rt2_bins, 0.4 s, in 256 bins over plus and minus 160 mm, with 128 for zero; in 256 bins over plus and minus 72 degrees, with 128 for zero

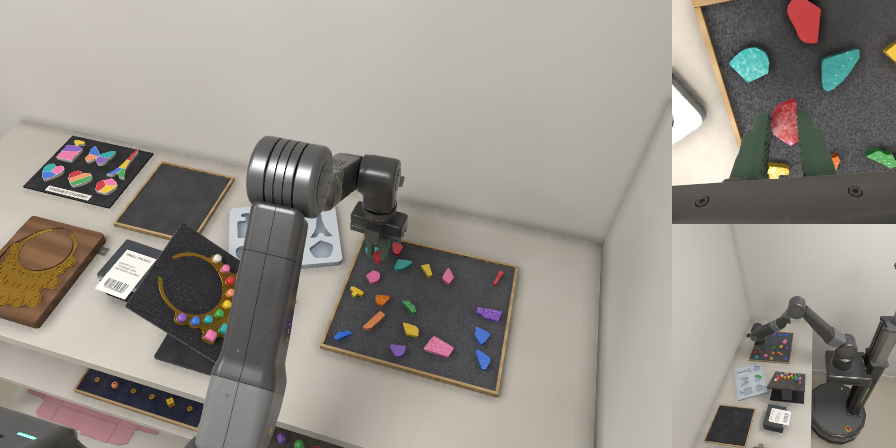R 672 -66 66, 0 -1 -100, -10 -99 1, 20. Base. Camera -178 -249 1084, 65 21 -73, 29 -96 -2

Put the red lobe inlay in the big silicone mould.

0 124 214 128 128 128 115 219 128 128 128
